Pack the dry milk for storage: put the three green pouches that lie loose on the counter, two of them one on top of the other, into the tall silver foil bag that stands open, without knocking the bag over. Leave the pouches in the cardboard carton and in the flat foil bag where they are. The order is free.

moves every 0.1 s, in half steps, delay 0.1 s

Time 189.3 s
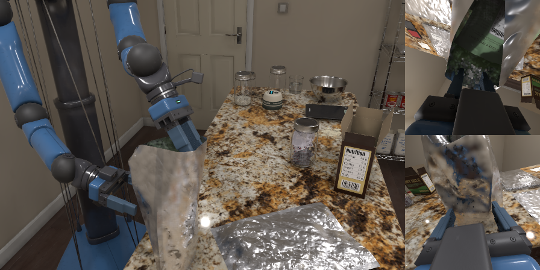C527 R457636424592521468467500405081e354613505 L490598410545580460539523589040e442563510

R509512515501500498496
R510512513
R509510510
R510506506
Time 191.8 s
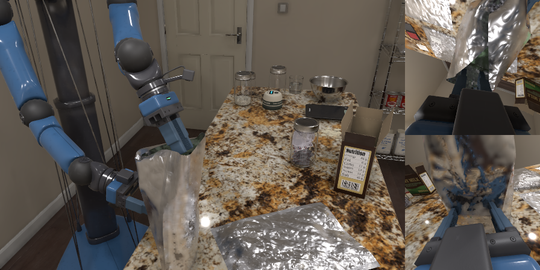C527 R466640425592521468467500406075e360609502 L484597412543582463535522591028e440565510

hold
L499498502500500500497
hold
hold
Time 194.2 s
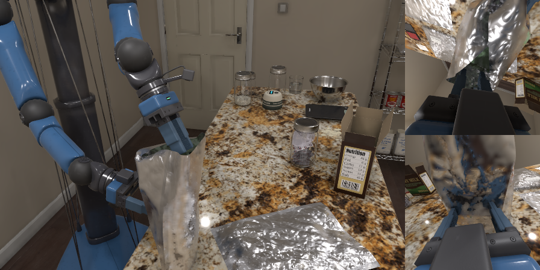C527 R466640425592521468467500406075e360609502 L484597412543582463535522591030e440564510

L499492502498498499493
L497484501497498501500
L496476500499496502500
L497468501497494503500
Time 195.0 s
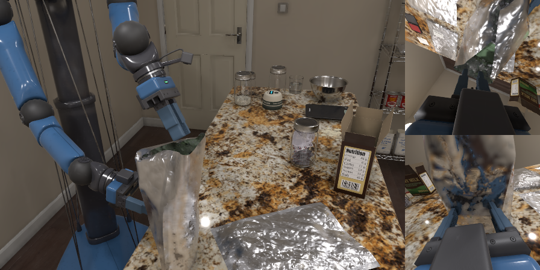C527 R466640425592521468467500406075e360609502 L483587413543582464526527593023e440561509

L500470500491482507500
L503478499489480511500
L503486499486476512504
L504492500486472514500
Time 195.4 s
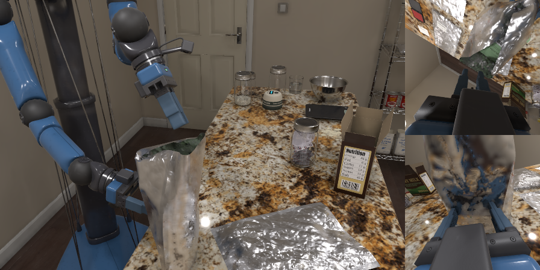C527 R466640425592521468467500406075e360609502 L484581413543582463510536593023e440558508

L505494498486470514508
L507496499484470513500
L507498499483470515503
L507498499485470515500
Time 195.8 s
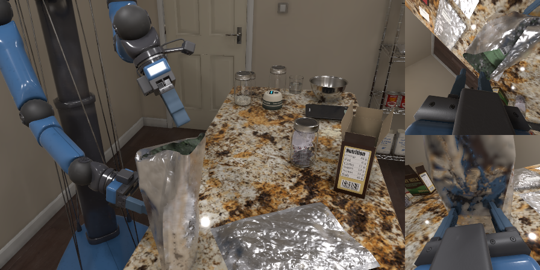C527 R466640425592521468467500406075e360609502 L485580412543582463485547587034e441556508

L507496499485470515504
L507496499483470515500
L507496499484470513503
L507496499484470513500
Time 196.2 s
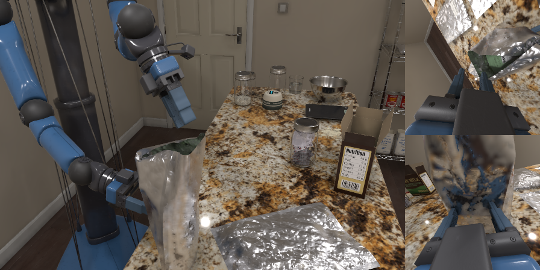C527 R466640425592521468467500406075e360609502 L486580412542583463460554574041e442554508

L505496498483470515504
L504498500485472515500
L506498500485472515503
L507498499483470515500
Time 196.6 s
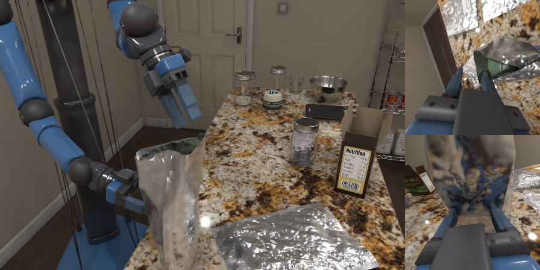C527 R466640425592521468467500406075e360609502 L488579411541583462439556556048e443553508

L505498498484470513504
L505496498486470514500
L505496498485470515500
L505496498486474514500
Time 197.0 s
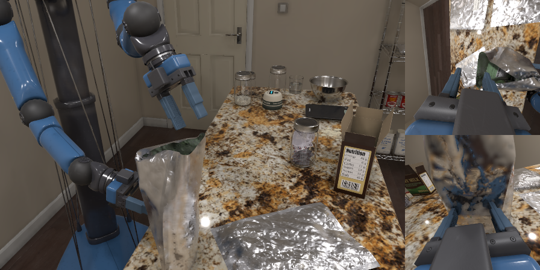C527 R466640425592521468467500406075e360609502 L489578411541583462422554533052e444551508

L504498500487478510503
L504498500491482507500
L504498500494488504500
L502498501497496503500
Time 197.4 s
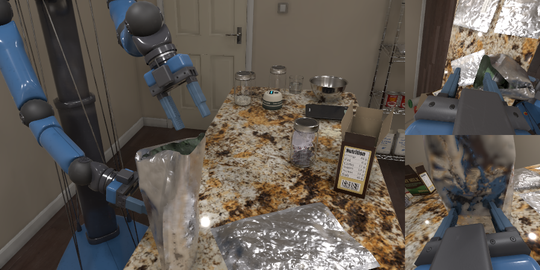C527 R466640425592521468467500406075e360609502 L490578410541582461415550515055e444551507

L499500502
hold
hold
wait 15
L502504501
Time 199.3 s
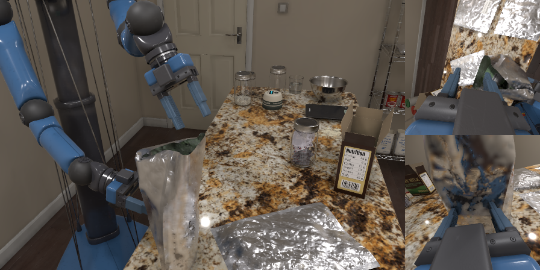C527 R466640425592521468467500406075e360609502 L490578410541582461414549514055e445551508

L503510503498500499496
L505520504
L507526505499500497495
L507528505
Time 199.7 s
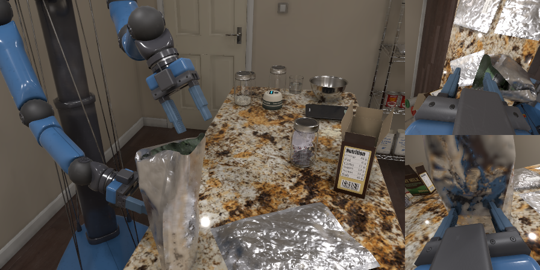C527 R466640425592521468467500406075e360609502 L491581411541582460414550514051e445554508

L505526504498498499500
L504526502498498499500
L502526501
L500526500
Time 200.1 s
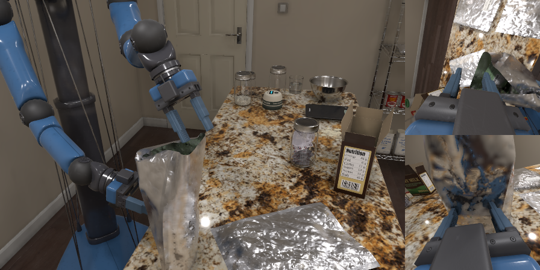C527 R466640425592521468467500406075e360609502 L492587412543581460415551513050e445559510

L500524500499500497497
L500524500
L500524500
L502522501
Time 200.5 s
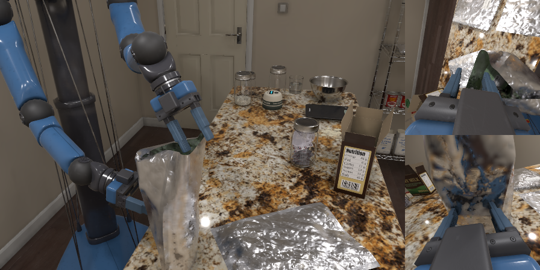C527 R466640425592521468467500406075e360609502 L492593411544580459416552512050e444562510

L502520501
L500514500
L500508500500500500479
L500506500
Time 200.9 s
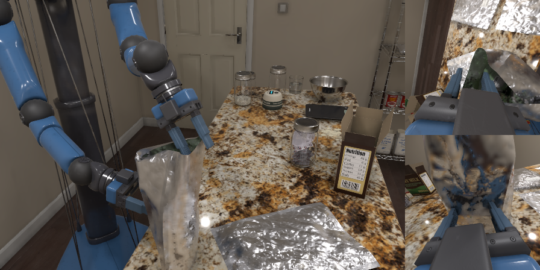C527 R466640425592521468467500406075e360609502 L492597411544580459415552512040e444563511

L502504501
hold
hold
hold
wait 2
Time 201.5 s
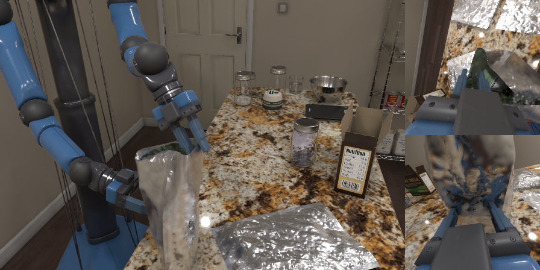C527 R466640425592521468467500406075e360609502 L493598411544580459416552512026e444563511

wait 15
R503498499
R505498498
R507500499501498503500
R507500499
R508500497500500504500
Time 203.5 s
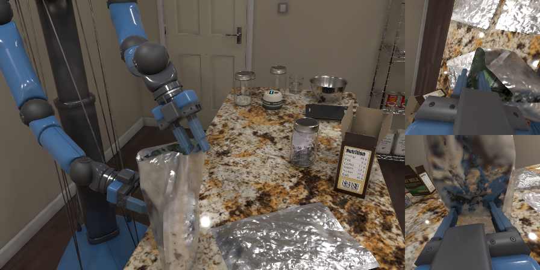C527 R467640425592522468468500405075e361608501 L493598411544580459416552512026e444563511

R508500497502500505500
R508500497
R507500499501500503500
R507500499500500504500
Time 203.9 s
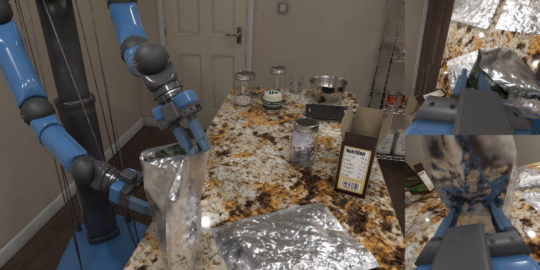C527 R469640424592524469468500405075e363607500 L493598411544580459416552512026e444563511

R508500497500500504500
R508500497503500503500
R507502499503500503500
R507500499500500504500
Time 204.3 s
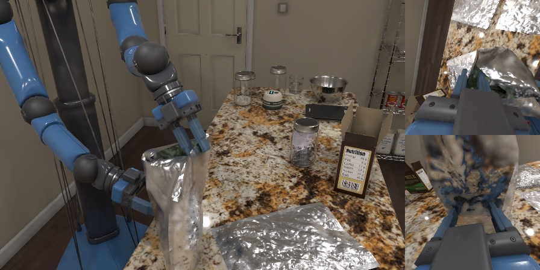C527 R470640424591527469468500405075e364605499 L493598411544580459416552512026e444563511

R507500499
R505500498501500503500
R503500497
R503498499
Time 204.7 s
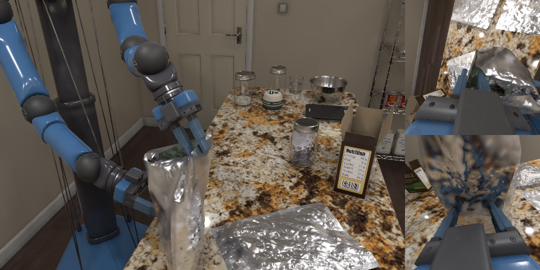C527 R472640423590530469468500405075e365604498 L493598411544580459416552512026e444563511

hold
hold
hold
hold
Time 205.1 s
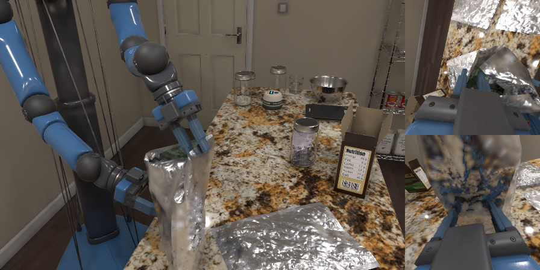C527 R472640423590530469468500405075e366604498 L493598411544580459416552512026e444563511

hold
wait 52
L500500500
R499500502 L503500499498500499500
R497500501
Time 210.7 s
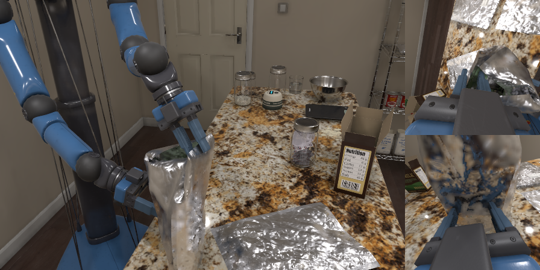C527 R472640423590530469468500405075e366604498 L493598411544580459416552512026e444563511

R497500503 L504500500498500499503
R495500502499500502500 L507500499496500500500
R495500502 L507500499
R495500502 L505500498498498499500
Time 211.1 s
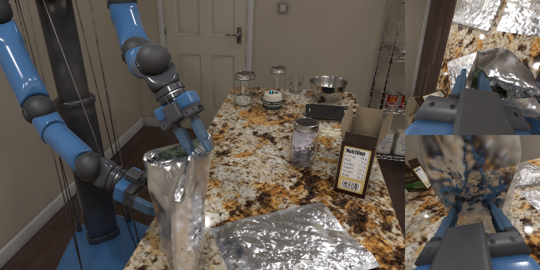C527 R471640423590531469468500405075e365604499 L494598411544579457416553511029e445564511

R495500502 L505500498496498498500
R495498502 L505500498496500500500
R495498502 L505502498496500500500
R495500502502500501500 L505500498496500498503
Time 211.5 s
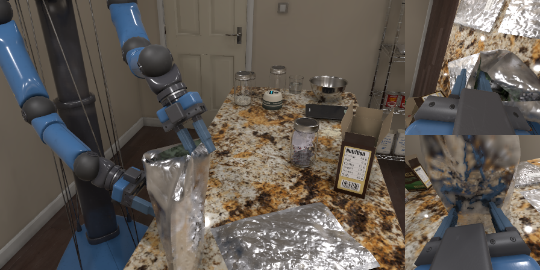C527 R470640424590531469468500405075e364605499 L495598410544578456416553509029e445564512

R495500502 L506500500
R495500502 L506500500497500501500
L504500500497500501500
R497498501 L503498499
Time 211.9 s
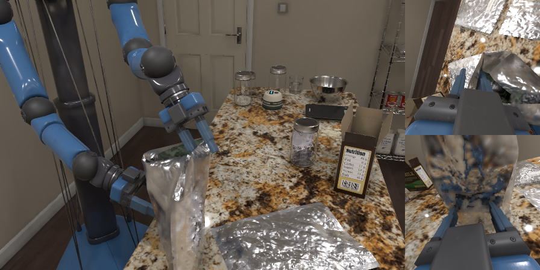C527 R469641424590531469468500405075e363606500 L497599410544577454416553508032e446565512

L503498499498500499500
hold
hold
hold
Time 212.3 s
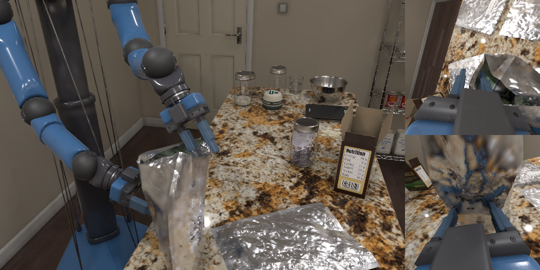C527 R469640424590531469468500405075e363607500 L497599410545576453416554507032e446565512

hold
hold
hold
R499500502
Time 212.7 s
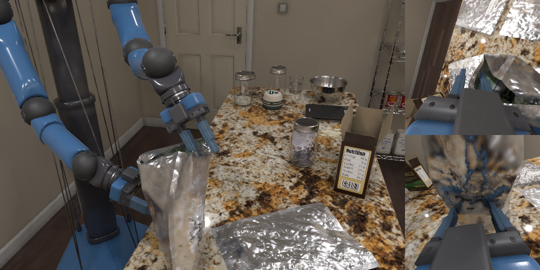C527 R469640424590531469468500405075e363606500 L497599410545576453416554507032e446565512

hold
hold
hold
hold
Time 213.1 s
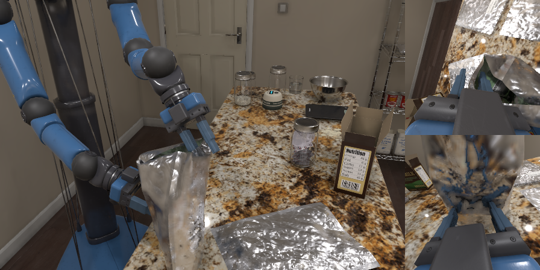C527 R469640424590531469468500405075e363607500 L497599410545576453416554507032e446565512

hold
hold
hold
hold
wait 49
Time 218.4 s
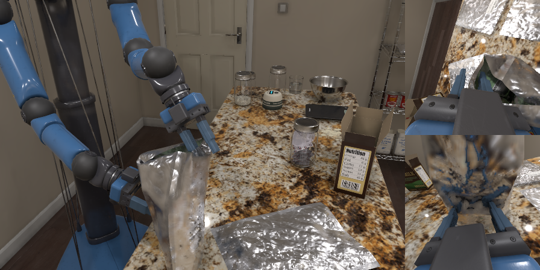C527 R469640424590531469468500405075e363607500 L497599410545576453416554507032e446565512

hold
hold
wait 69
L502498501500498500504
R503498499 L502498501500498500512
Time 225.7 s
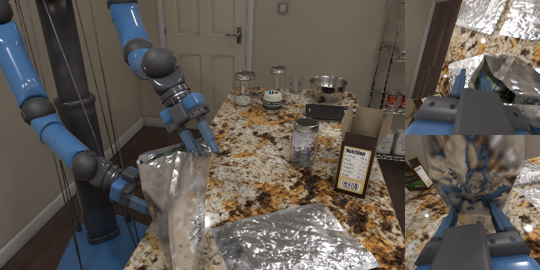C527 R469640424590531469468500405075e363607500 L497599410545576453416554507032e446565512

L504496500497500501500
R504500500 L507494499497500501516
R504500500 L509494499498500499500
R505500498 L507494499498500499500
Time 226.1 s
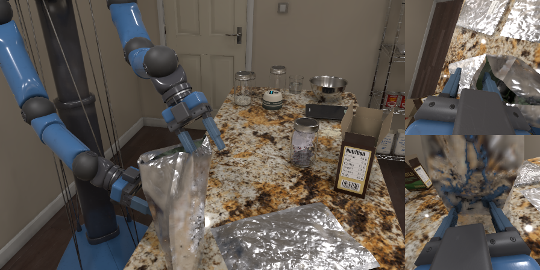C527 R470640424590531469468500405075e363606500 L498598409545576453416553506052e447565512

R505500498 L505496498
R504500500 L503496499
R504500500
R504500500 L500500500498500499503
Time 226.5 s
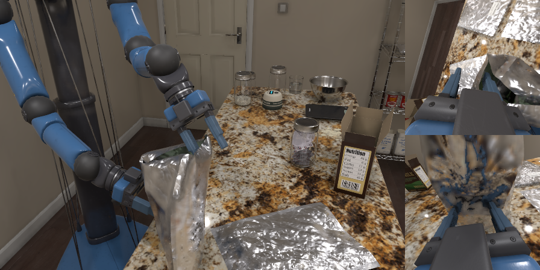C527 R471641424590531469467500405075e364605499 L499597409545576452416554506052e447564512

R506498500
R504498500
R503500499
R503500499
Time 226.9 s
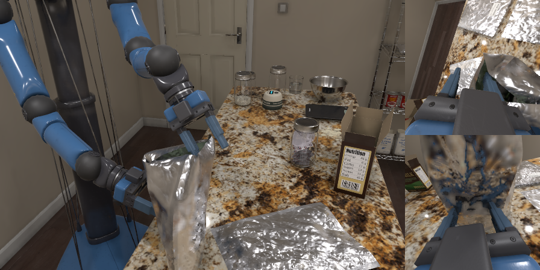C527 R472640423590531469468500405075e365604499 L499597409545575452416554505055e447564512

R502500501498500499500
hold
hold
hold
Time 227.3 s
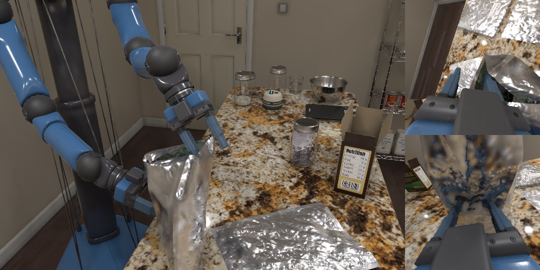C527 R472640423590531469467500405075e366604498 L499597409545575452416554505055e447564512

hold
hold
hold
hold
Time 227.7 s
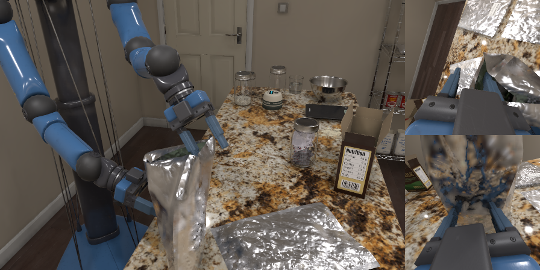C527 R472640423590531469467500405075e366604498 L499597409545575452416554505055e447564512

hold
hold
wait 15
R497498501
R496498500
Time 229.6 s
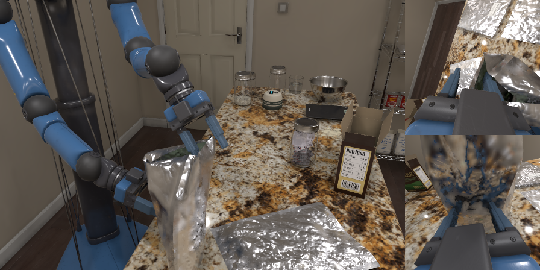C527 R472640423590531469467500405075e366604498 L499597409545575452416554505055e447564512

R495500502
R495498502
R495498502 L499498502
R493498501 L499496502
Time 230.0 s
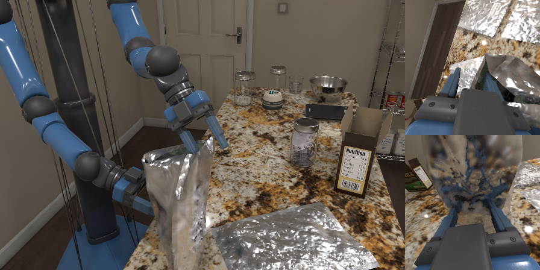C527 R471640424590530469467500405075e365605499 L499597409545575452416554505055e447564512

R493500501 L497494503
R495500502502500501500 L496490505
R495498502 L495488507
R495498502 L493484506
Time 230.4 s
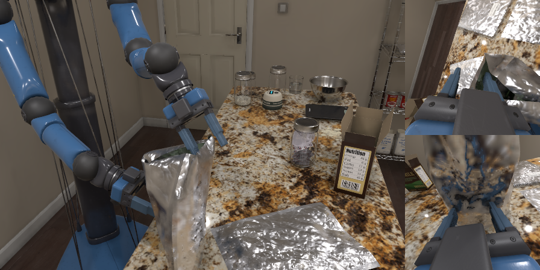C527 R469640424590531469468500405075e364606500 L499595410545575452416554505055e447565513

R495500502 L493484506
L495482507
R497498501 L494482508
L492484508
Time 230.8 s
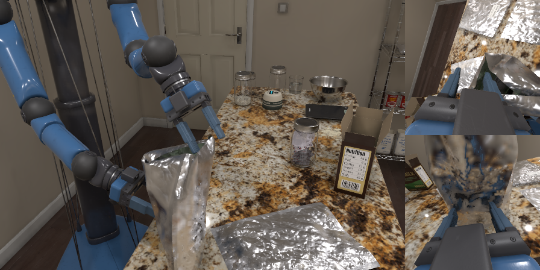C527 R469640424590531469468500405075e363607500 L498592411545575452416554505055e447567513

L493482506
L495476507
L494472508
L492470508
